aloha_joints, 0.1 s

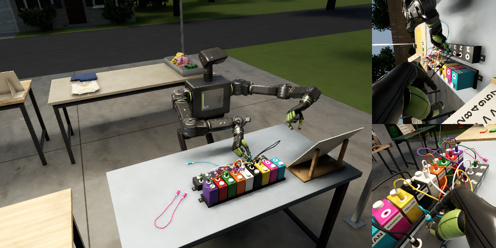R joints 80 11 -93 98 23 -103 166, 569 6 87, 69 32 -65, 42 -91 0, 1, tips 15 35 124, 16 57 126, 7 45 64, -10 42 57, -22 42 52. L joints 89 50 -65 65 124 -78 -113, 608 260 240, 65 -29 -70, 40 91 0, 13, tips 15 -27 124, 16 -66 126, 7 -44 74, -10 -40 66, -21 -39 59. Torso joints 362. Base. Camera 1524 -659 935, -83 27 -49, 33 94 -4
[1.553, 0.866, -1.130, 1.140, 2.164, -1.357, -1.964, 0.14, 0.015, -0.027, 0.124, 0.016, -0.066, 0.126, 0.007, -0.044, 0.074, -0.010, -0.040, 0.066, -0.021, -0.039, 0.059, 1.403, 0.187, -1.631, 1.719, 0.405, -1.806, 2.900, 0.01, 0.015, 0.035, 0.124, 0.016, 0.057, 0.126, 0.007, 0.045, 0.064, -0.010, 0.042, 0.057, -0.022, 0.042, 0.052, 0.362, 0.000, 0.000, 0.000]

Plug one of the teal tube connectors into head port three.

[1.552, 0.867, -1.130, 1.141, 2.165, -1.356, -1.964, 0.14, 0.015, -0.028, 0.124, 0.015, -0.067, 0.125, 0.007, -0.044, 0.074, -0.010, -0.040, 0.066, -0.021, -0.039, 0.060, 1.359, 0.190, -1.595, 1.684, 0.355, -1.784, 2.855, 0.00, 0.016, 0.042, 0.122, 0.017, 0.050, 0.124, 0.007, 0.045, 0.064, -0.010, 0.042, 0.057, -0.022, 0.042, 0.051, 0.362, 0.000, 0.000, 0.000]
